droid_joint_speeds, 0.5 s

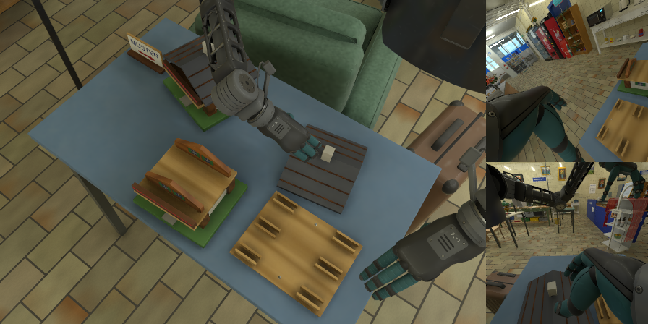R joints 76 69 -85 115 130 -67 -28, 358 -174 153, -55 16 -82, 28 96 1, 52, tips 15 13 125, 21 81 126, 3 80 125, -13 81 122. L joints 68 33 -43 104 59 -90 28, 577 103 308, 3 -8 -100, -90 44 -6, 96, tips 15 12 123, 21 -106 124, 4 -106 125, -13 -107 122. Torso joints 328. Base. Camera 878 12 960, -41 -28 -87, -58 82 1

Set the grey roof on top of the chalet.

[-0.02, -0.35, -0.08, 0.03, -0.12, -0.16, -0.20, 0.46, 0.000, 0.000, 0.000, 0.000, 0.000, 0.000, 0.000, 0.000, 0.000, 0.000, 0.000, 0.000, 0.00, 0.00, 0.00, 0.00, 0.00, 0.00, 0.00, 0.00, 0.000, 0.000, 0.000, 0.000, 0.000, 0.000, 0.000, 0.000, 0.000, 0.000, 0.000, 0.000, 0.000, 0.000, 0.000, 0.000]
